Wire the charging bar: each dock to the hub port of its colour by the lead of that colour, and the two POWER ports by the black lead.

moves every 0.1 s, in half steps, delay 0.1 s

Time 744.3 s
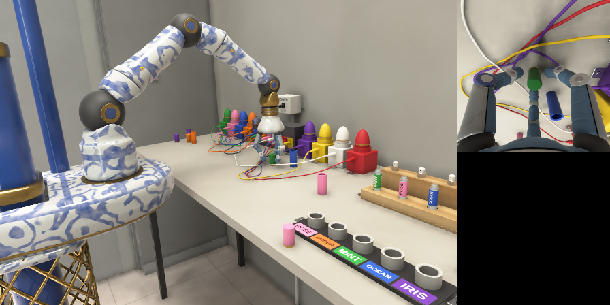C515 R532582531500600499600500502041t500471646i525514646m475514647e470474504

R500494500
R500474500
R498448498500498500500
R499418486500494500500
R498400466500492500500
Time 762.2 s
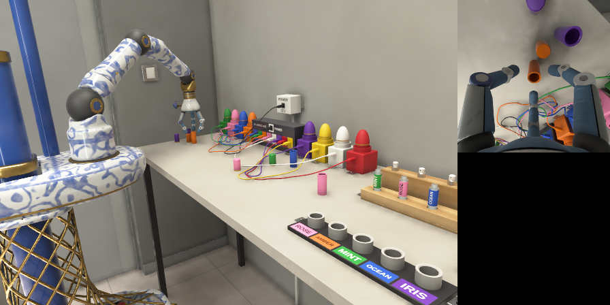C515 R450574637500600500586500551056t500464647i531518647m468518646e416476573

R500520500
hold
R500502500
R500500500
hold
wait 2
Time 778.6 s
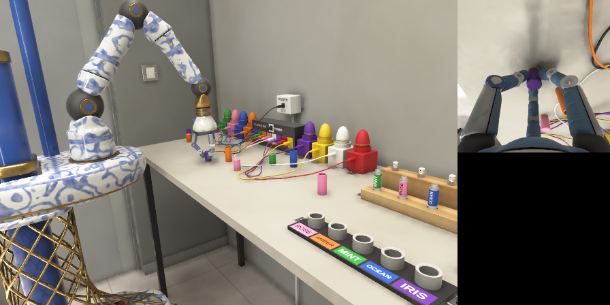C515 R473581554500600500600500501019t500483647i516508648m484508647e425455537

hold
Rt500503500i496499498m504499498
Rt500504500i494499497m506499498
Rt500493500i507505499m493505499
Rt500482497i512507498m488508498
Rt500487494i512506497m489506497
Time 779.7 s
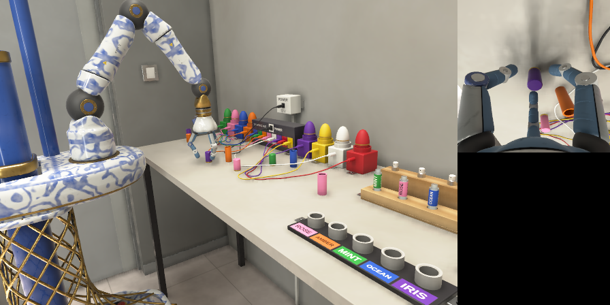C515 R473582554500600500600500501058t500462646i532518646m468518646e426455537

hold
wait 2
R500474500500498502500
R498446504500496502500
R491420522500494500500
R486412547500490500500
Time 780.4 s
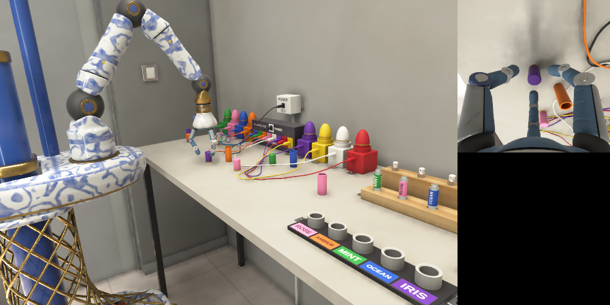C515 R473574555500600500600500503056t500464647i531518647m469518647e420451535

R476428579500486500500
R467454601500486500500
R462472614500484502500
R460484616500484502500
R460490618500484500500
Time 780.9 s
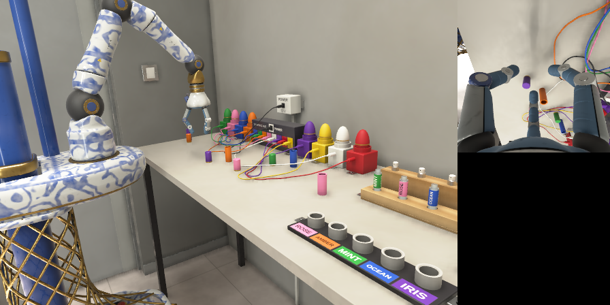C515 R465560578500600500599500516056t500464647i531518647m469518647e412450540

R460494616500482500500
R462496616502482500500
R462498618502482500500
R460498618502482500500
R460500616502482500500
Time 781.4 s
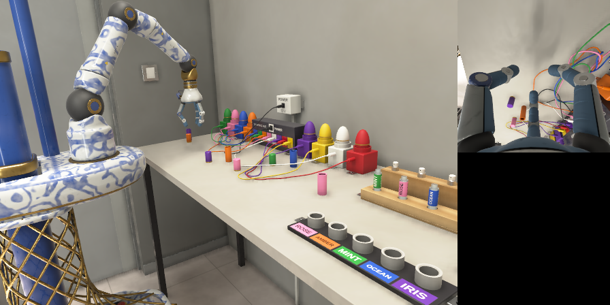C515 R455558610500600499595500531056t500464647i531518647m469518647e412457555

R460502616502482500500e493546568
R460502618500482500500
R460504618500484500500
R460508616502486500500
R463520610502486500500
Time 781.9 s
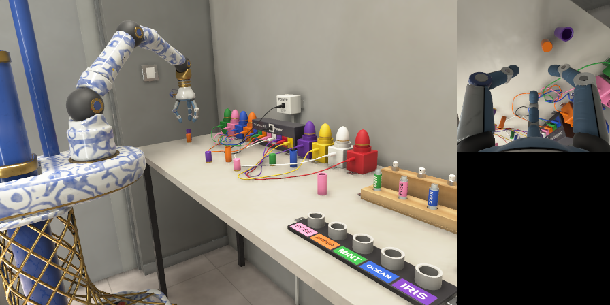C515 R444559641500600499589501545056t500464647i531518647m469518647e411473574

R467530599502488498500
R481538561502492498500
R493540526
R500528504
R500516500
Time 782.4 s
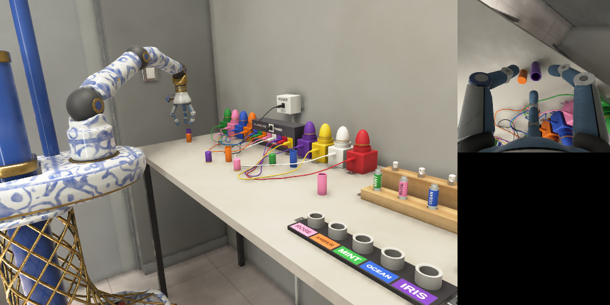C515 R439567658500600499586500551056t500464647i531518647m469518647e410488584

hold
hold
hold
hold
R512506497
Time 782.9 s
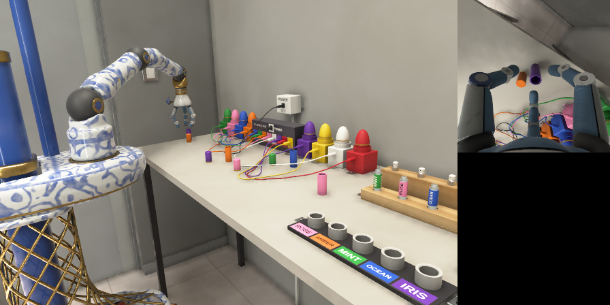C515 R439568658500600500586500551056t500464647i531518647m469518647e410488584

R522516493
R522528493502500500500
R516536495
R508532496
R504524498
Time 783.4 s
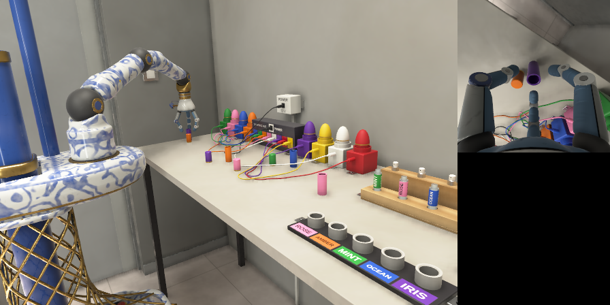C515 R443575656500600500586500551056t500464647i531518647m469518647e413490584

R500510500
hold
hold
hold
Rt500521500i486492501m514492501
hold
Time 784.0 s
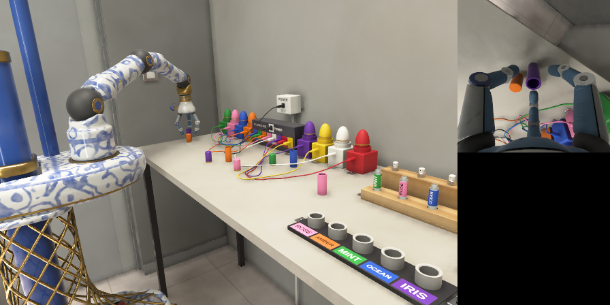C515 R443577656500600500586500551050t500468647i529517647m471517647e413491584

Ri485492500m515491500
Ri491495499m509495499
hold
Ri492495497m508496497
Rt500503499i488494496m511495496
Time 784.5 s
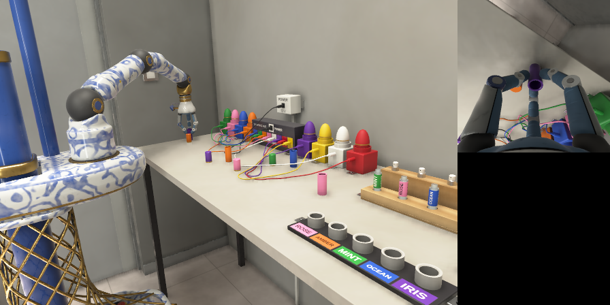C515 R443577656500600500586500551021t500483647i517509648m483509648e413491584

Rt500504498i485493494m514493494
Ri482493492m516493493
Rt500506497i479493490m518493491
Rt500508496i478493487m520494489
hold
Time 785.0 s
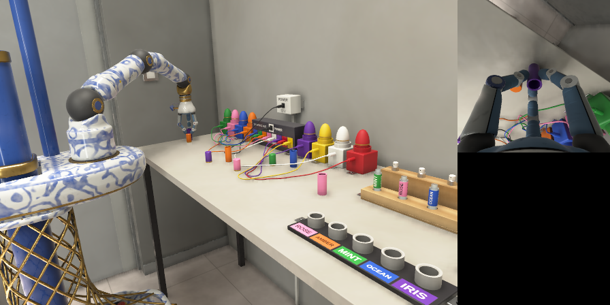C515 R443577656500600500586500551019t500483647i516508648m484507648e413491584

R500496500
R500476500t500503500i496499499m505501499
R500452498t500504500i494499498m508502498
R504422492t500505499i491498497m510502497
R509406480t500506498i487497495m513500495
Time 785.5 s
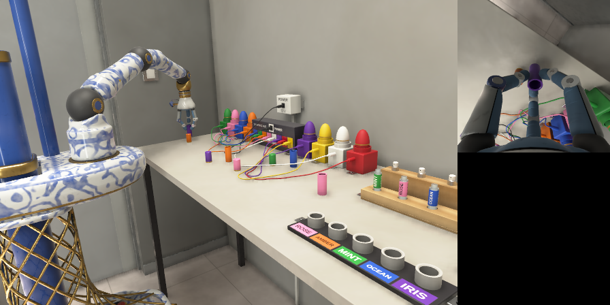C515 R443567656500600501586499551020t500484648i517509648m484510648e413487582

R524418453t500506497i484495493m515497493
R538446426t500505497i480493491m516494492
R546470408
R551484400
R551492398t500499500i495498498m503496499
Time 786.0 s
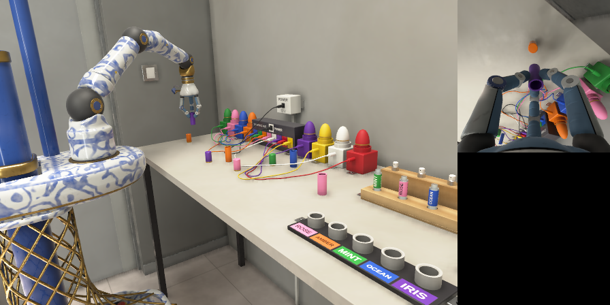C515 R453554637500600501586499552019t500485647i517509648m485510648e415469568

R551494398i492497497m505494498
R551496398i489496495m507493497
R551498400498502502500t500503499i487495493m511493494
R551498400t500505498i485494492m514495493
R551498400t500508497i483494491m518498491
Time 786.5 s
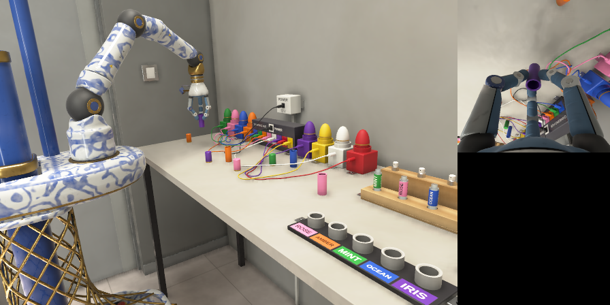C515 R466553610500600501586500551020t500482647i515508647m482505647e418459553

R551498398
R551500398
R549502400t500502499i497499499m505502499
R549504400t500504499i496498499m508502499
R551508400t500505498i493497499m511502498
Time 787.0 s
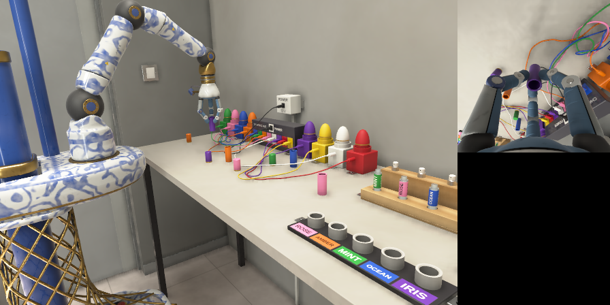C515 R480554584500600501586500551021t500483647i517509648m483509648e421454541

R549516404t500506498i489495497m514500497
R540540420i485494495m515497495
R529564441t500505497i480492491m516493493
R515562471
R504544492
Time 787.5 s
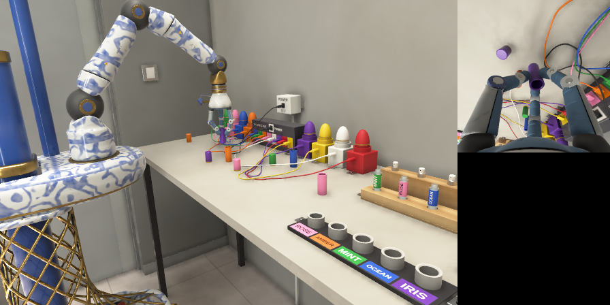C515 R489565566499600501586500551019t500485646i518508649m485511649e429457537

R498522500
R500508500
hold
hold
R490506502504500494500
R480514503508500490500
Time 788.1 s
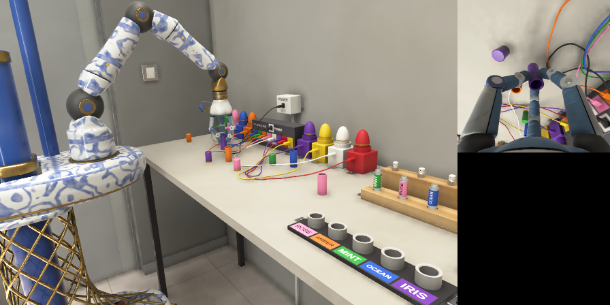C515 R489568566500600501586500551019t500484646i518508649m485511649e429457537

R474522503511500488500
R480528501511500488500
R488528499508500492500
R494526500
R500520502
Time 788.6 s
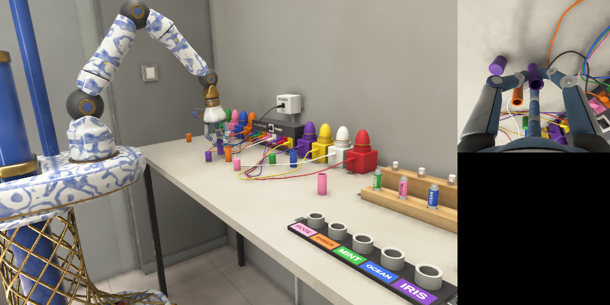C515 R484575567509599509585488551019t500484646i518508649m485510649e428456535

R500512502
R500504500
hold
hold
Rt500489500i507504500m492504500
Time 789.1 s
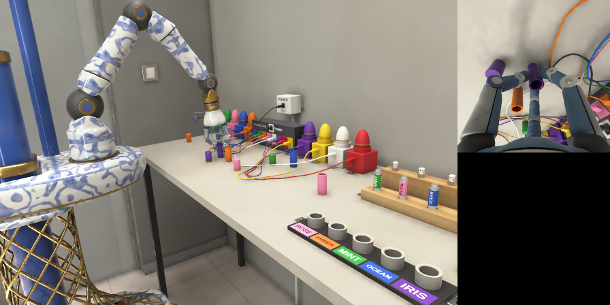C515 R484577567509599509585488551019t500485646i518508649m485511649e429456536

Rt500479499i512508500m486508500
Rt500482497i513509499m487507498
Rt500489499i510507499m489506499
Rt500500501i501501499m497501499
Rt500504502i497499499m501498500
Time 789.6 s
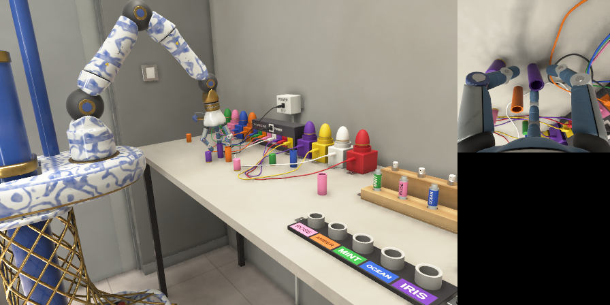C515 R484577567508599509585488551052t500465645i530516648m471518647e429456536

hold
Rt500503501
hold
hold
hold
R500474500
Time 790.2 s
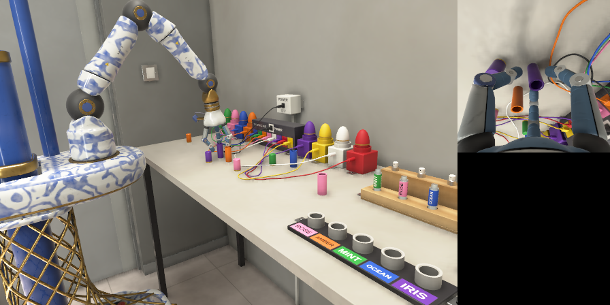C515 R484577567508599509585488551044t500470647i527515647m474515647e429456536

R500444502
R496414510498500502500
R489398521
R473412553498500504500
R458440584498500504500
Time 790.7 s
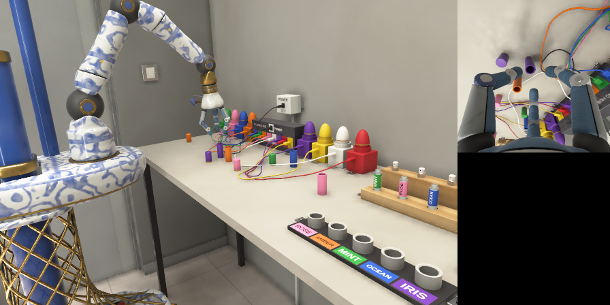C515 R483558570508599508586489551044t500470647i526515647m474515647e420451533

R447470606496500504500
R445492609
R443504607498500504500
R443510609498500504500
R443516611498500504500
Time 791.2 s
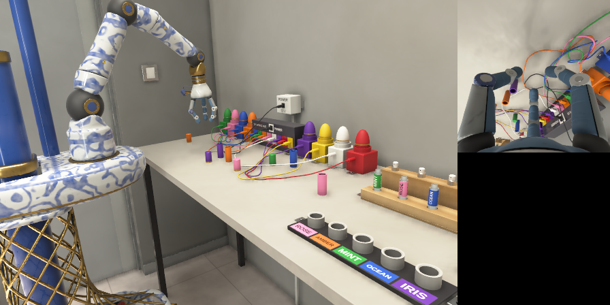C515 R467554600504600504586494551044t500470647i526515647m474515647e415453545

R445518609498500502500
R443520607498498502500
R443522607498498504500
R445524607
R447528606500500502500
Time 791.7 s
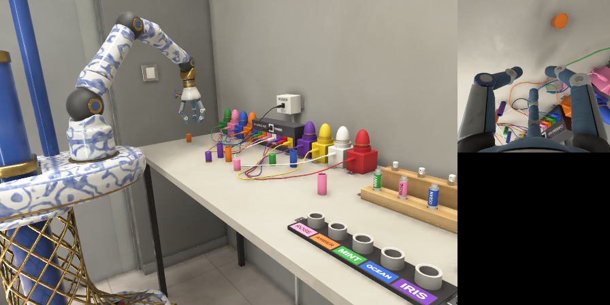C515 R453559626502600501586498551044t500470647i526515647m474515647e414461560

R447536598500500502500
R454546588500500502500
R473548553500500500500
R489544521
R500528502
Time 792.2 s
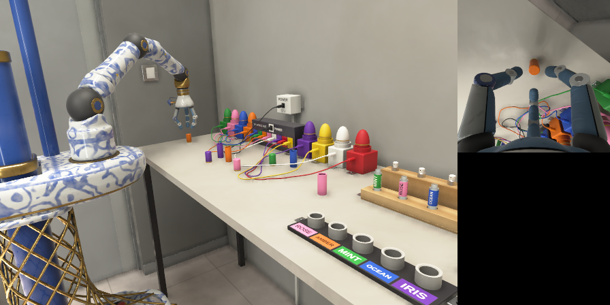C515 R442570647501600500586500551044t500470647i526515647m474515647e412478577

R502516498
hold
hold
hold
R500500500
Rt500494500i505503499m495503499
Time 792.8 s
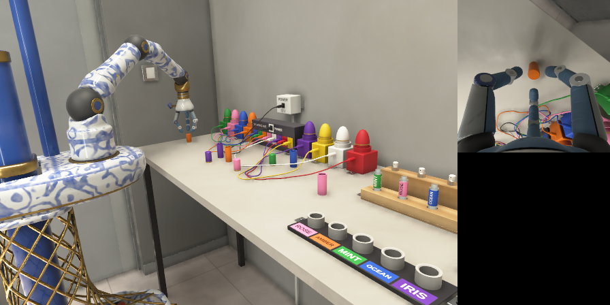C515 R442572646501600500586499551044t500470647i526515647m474515647e413479577

hold
hold
Rm498501500
hold
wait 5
R504510498
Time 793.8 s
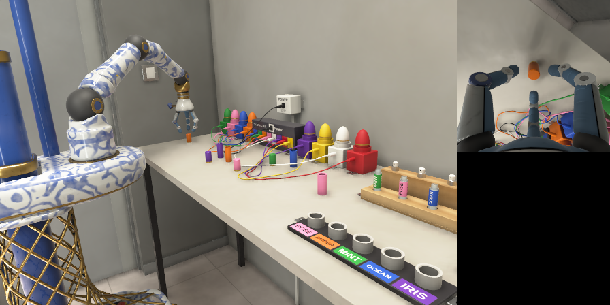C515 R442572646501600500586499551056t500464647i531518646m469518646e413479577

R506522496
R506532498500500502500
R502534498
R500528500
R500518500
